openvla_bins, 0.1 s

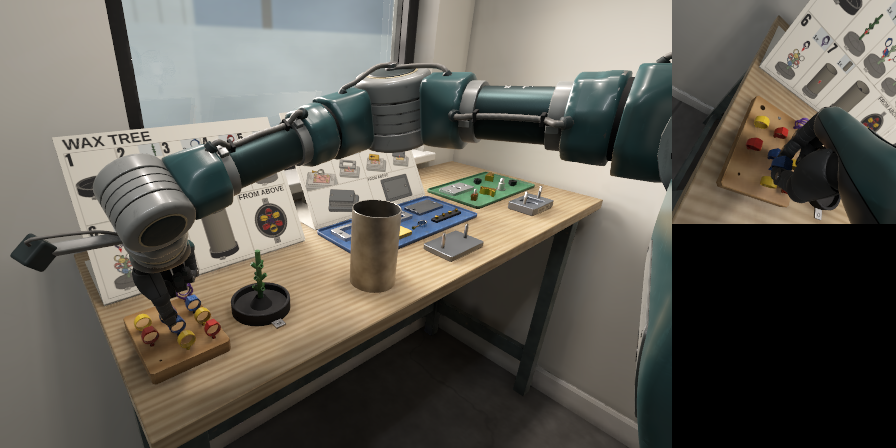R -228 123 535, 9 90 44, -50 -34 80, 0, tips 15 40 123, 17 53 124, 6 43 72, -10 40 64, -21 39 58. Camera 414, 2 -91 -41

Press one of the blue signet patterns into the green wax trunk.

132 123 138 129 134 115 1 128 128 128 128 128 128 128 128 128 128 128 128 128 128 128
